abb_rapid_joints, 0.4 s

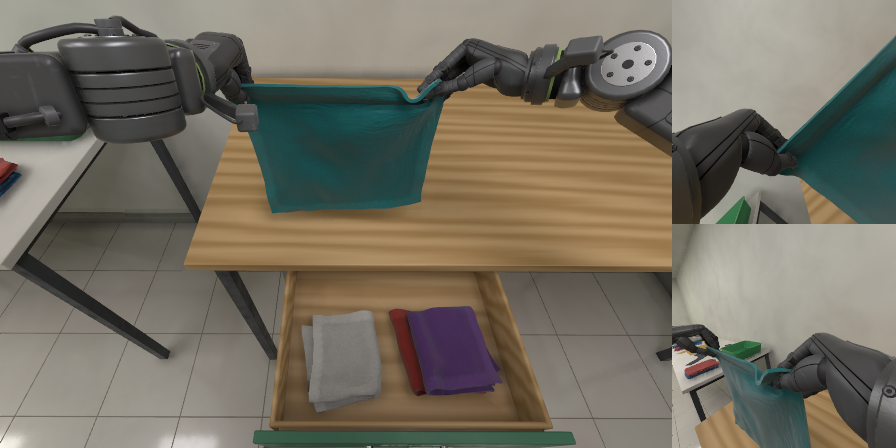R joints 81 64 -72 107 127 -32 15, 528 -124 1097, -9 83 -54, 90 30 31, 0, tips 12 37 105, 19 44 106, 3 42 108, -11 38 102, -22 39 91. L joints 118 52 -103 132 39 -69 84, 527 127 1097, 53 -4 -85, -84 14 -53, 0, tips 13 -31 105, 18 -44 106, 5 -41 105, -10 -38 102, -24 -40 92. Torso joints 656. Base. Head 0 52. Camera 127 2 1319, 61 0 -79, 0 -100 0
T_ROB_R: MoveAbsJ [81.0,64.4,-71.9,106.6,127.2,-31.6,15.0], vmax, fine, tool0;
T_ROB_R: g_MoveTo 0.0;
T_ROB_R: Set_thumb [11.6,36.9,104.9];
T_ROB_R: Set_index [18.6,43.9,106.0];
T_ROB_R: Set_middle [2.9,42.0,107.6];
T_ROB_R: Set_ring [-10.5,38.1,102.5];
T_ROB_R: Set_little [-22.3,38.6,90.9];
T_ROB_L: MoveAbsJ [117.9,52.3,-103.3,131.7,39.2,-69.3,84.2], vmax, fine, tool0;
T_ROB_L: g_MoveTo 0.0;
T_ROB_L: Set_thumb [13.4,-31.1,105.1];
T_ROB_L: Set_index [18.2,-44.4,106.2];
T_ROB_L: Set_middle [4.5,-41.2,105.1];
T_ROB_L: Set_ring [-10.4,-38.2,102.5];
T_ROB_L: Set_little [-23.6,-39.5,92.1];
Set_torso [656.3];
Set_base [0.0,0.0,0.0];
Set_head [0.1,52.1];

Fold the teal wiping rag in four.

T_ROB_R: MoveAbsJ [80.7,64.3,-71.5,105.7,127.8,-32.3,14.0], vmax, fine, tool0;
T_ROB_R: Set_thumb [19.6,77.7,77.0];
T_ROB_R: Set_index [14.9,18.5,91.9];
T_ROB_R: Set_middle [5.1,25.7,97.2];
T_ROB_R: Set_ring [-10.5,38.0,102.4];
T_ROB_R: Set_little [-22.4,38.5,90.8];
T_ROB_L: MoveAbsJ [117.6,51.8,-103.5,131.0,39.2,-69.0,84.0], vmax, fine, tool0;
T_ROB_L: Set_thumb [19.6,-72.3,77.5];
T_ROB_L: Set_index [14.8,-17.3,91.9];
T_ROB_L: Set_middle [4.1,-29.1,97.9];
T_ROB_L: Set_ring [-10.4,-38.1,102.5];
T_ROB_L: Set_little [-23.5,-39.5,92.1];
Set_base [-42.6,52.1,-0.1];
